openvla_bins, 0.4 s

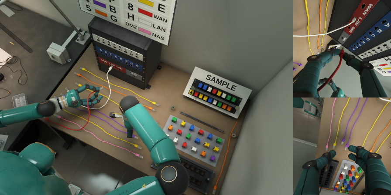R -67 130 1058, -3 43 90, 8 -90 43, 31, tips 0 -24 146, 12 23 147, -12 23 147. L -237 -32 1150, 87 -35 35, -13 -84 -53, 12, tips 0 7 145, 12 -11 143, -12 -33 147. Base. Camera 1171, 3 -43 -90

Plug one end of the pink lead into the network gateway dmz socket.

156 203 137 126 151 176 62 128 128 128 128 128 128 128 128 128 103 80 167 114 97 93 0 128 128 128 128 128 128 128 128 128 128 128 128
